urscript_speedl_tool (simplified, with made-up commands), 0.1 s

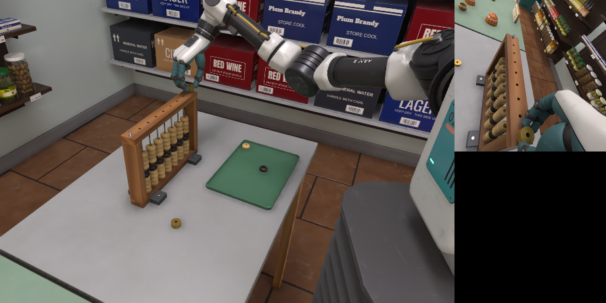R -88 415 936, 0 100 -1, -82 0 -57, 19, tips 15 30 123, 24 64 125, 7 64 125, -10 43 56, -22 42 51. Base. Camera 650, 3 57 82, 100 -4 0

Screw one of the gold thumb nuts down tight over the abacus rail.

speedl(in_tool([0.000, 0.000, 0.000, 0.00, 0.00, 0.00]), a=5)
rq_move(244)
set_thumb([0.000, 0.000, 0.000])
set_index([0.000, 0.000, 0.000])
set_middle([0.000, 0.000, 0.000])
set_ring([0.000, 0.000, 0.000])
set_little([0.000, 0.000, 0.000])
set_base([0.000, 0.000, 0.00])
